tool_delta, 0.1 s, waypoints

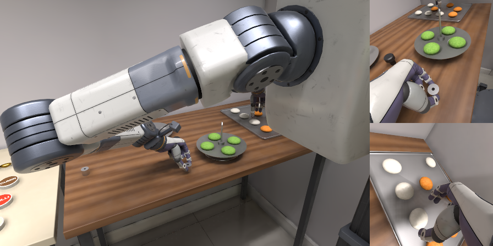R 333 414 1014, 0 100 0, 58 0 82, 66, tips 15 6 124, 24 87 125, 6 88 125, -10 40 66, -22 39 59. L -5 460 652, 43 89 -15, -34 0 -94, 9, tips 14 -30 124, 15 -64 125, 6 -44 66, -10 -40 58, -21 -40 53. Base. Camera 484, -1 42 91, 100 3 0

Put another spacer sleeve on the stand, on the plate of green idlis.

R501500499500500500501t500500500i500501500m500500500r500500500l500500499 L536469463500500500491t503479493i503520493m500500498r500500499l500499498 B500500500
